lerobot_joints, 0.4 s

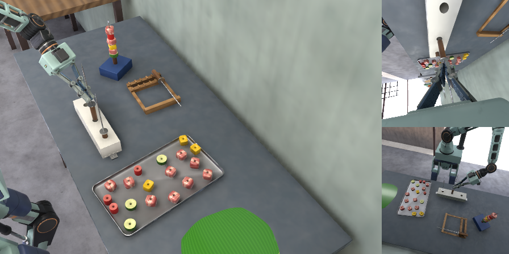R joints -83 52 -45 107 -14 55 124, 419 157 160, 28 -72 -63, 93 36 0, 3. Torso joints 376. Base. Camera 212 -843 1042, 36 58 -73, 86 -52 1
{"j1.pos": -83.1, "j2.pos": 52.0, "j3.pos": -44.7, "j4.pos": 107.1, "j5.pos": -14.1, "j6.pos": 55.3, "j7.pos": 123.7, "grip.pos": 2, "t1.pos": 376.2, "forward.pos": 0.0, "left.pos": 0.0, "turn_left.pos": 0.0}

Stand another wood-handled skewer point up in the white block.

{"j1.pos": -83.0, "j2.pos": 52.7, "j3.pos": -44.4, "j4.pos": 106.9, "j5.pos": -13.8, "j6.pos": 55.0, "j7.pos": 124.0, "grip.pos": 0, "t1.pos": 376.2, "forward.pos": -0.1, "left.pos": -0.1, "turn_left.pos": 0.0}
